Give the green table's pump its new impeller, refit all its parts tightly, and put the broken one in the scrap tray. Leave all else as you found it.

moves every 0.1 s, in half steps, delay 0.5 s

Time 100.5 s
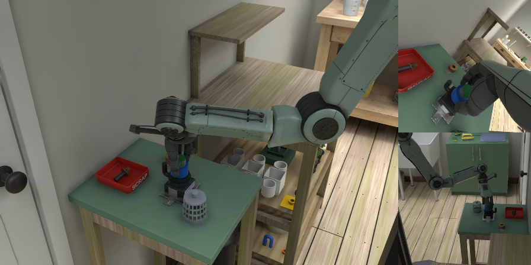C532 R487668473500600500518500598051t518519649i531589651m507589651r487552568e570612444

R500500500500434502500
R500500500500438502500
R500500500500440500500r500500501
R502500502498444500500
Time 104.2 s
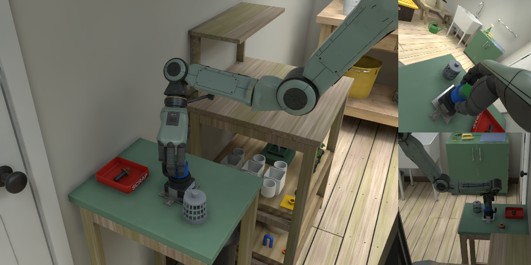C532 R487668472500600500482500402044t519522649i530586650m508586650r487548579e565607466

R500500498500578502500r500501497
R498500498502572500500
R498500498502568500500r500501497
R498500498502564502500
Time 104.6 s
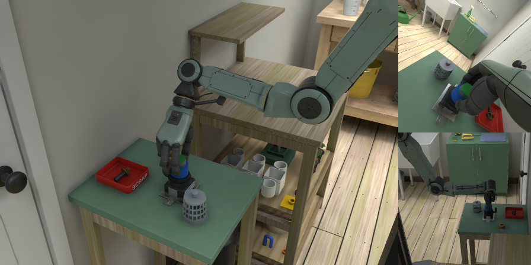C532 R487668473501600500449500414041t520525648i531586650m508585650r487548575e574612462

R498500500502560502500
R498500500500556500500r500502499
R498500500500554500500
R498500500502554500500
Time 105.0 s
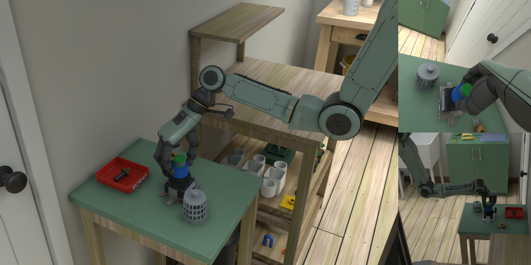C532 R487668473501600500409501457041t520525648i531586650m507585650r487549571e589618454

R498500500502554500500
R498500500502556500500
R498500500502556500500
R498500500502556500500
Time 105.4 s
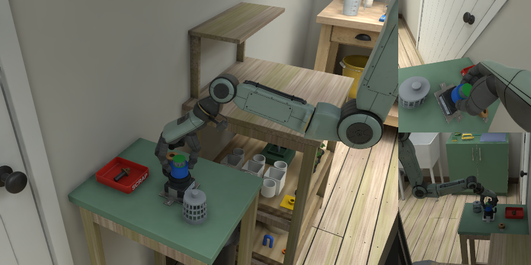C532 R487668473501600499400501508041t520525648i531586650m507585649r487551568e599619448

R498500500502552500500
R498500500500548498500
R498498500500546498500
R498500502502544500500
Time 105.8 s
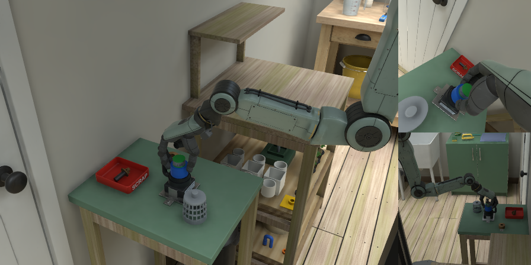C532 R487669473500600499413500549041t520525648i531586650m507585650r487551568e600619446

R500500502502544500500
R500498502500544498500
R500498502500544498500
R502500502500546498500
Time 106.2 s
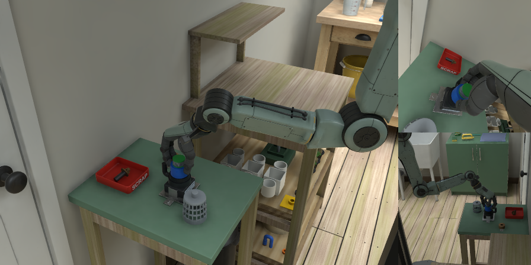C532 R487669473500600499434500575041t518525648i531585650m507585650r487551568e596619445

R504498503500546498500t515553478r500500499
R504498503500546498500
R504498503500540498500t521552478m499473489
R504498501500528498500t524552478
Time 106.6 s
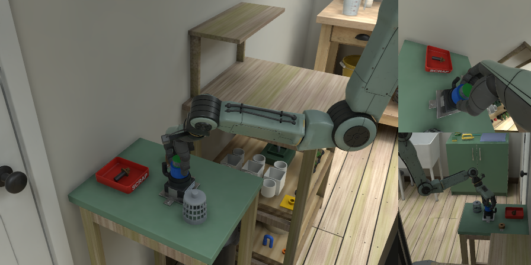C532 R487669473499600499462500593041t515525648i532585650m508586650r487551568e588618445

R502498500500500500500
Rt528552478i494475492m499472489
hold
Rt527553477i494474491m498472488
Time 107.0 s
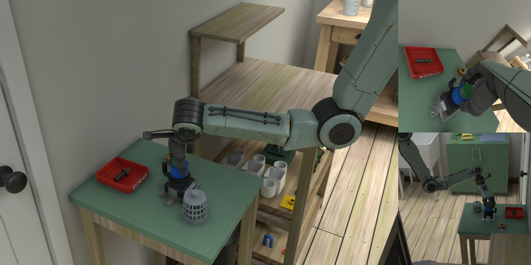C532 R487669473499600500498500600038t506527647i533583649m508586650r487551567e577615444

hold
Rt524553478i495474491m498473489
Rt512527494i497488497m500487496
Rt499500500i501500500m501500500
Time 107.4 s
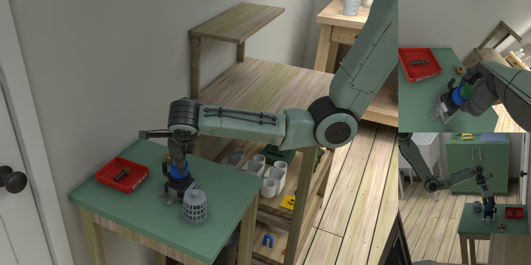C532 R487669473499600501499499600038t507527647i533583649m509586650r487551567e578615444

R502498500t499500500m501500500
R502496500t500500499i500501500m501500500
R500488500i499501500m500501500
R500474500t500500499i499502500m500501500
